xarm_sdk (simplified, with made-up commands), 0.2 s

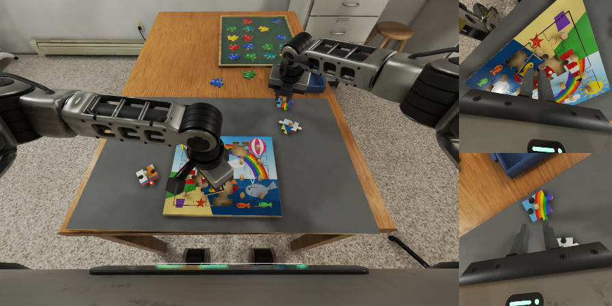R 625 -187 70, 29 -10 -95, -31 -95 0, 26. L 305 44 78, 0 0 -100, 77 64 1, 10. Base. Head 0 57. Camera 110 0 514, 54 0 -84, 0 -100 0
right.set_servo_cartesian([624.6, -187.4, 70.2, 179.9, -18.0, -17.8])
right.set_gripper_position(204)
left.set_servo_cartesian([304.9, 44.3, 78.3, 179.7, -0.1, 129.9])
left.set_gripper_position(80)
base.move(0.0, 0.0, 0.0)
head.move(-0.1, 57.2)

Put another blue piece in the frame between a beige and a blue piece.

right.set_servo_cartesian([651.4, -204.0, 67.6, 179.8, -20.1, -19.6])
left.set_servo_cartesian([288.4, 22.0, 76.1, 179.8, -0.1, 117.2])
left.set_gripper_position(2)
base.move(-0.1, 0.0, 0.0)
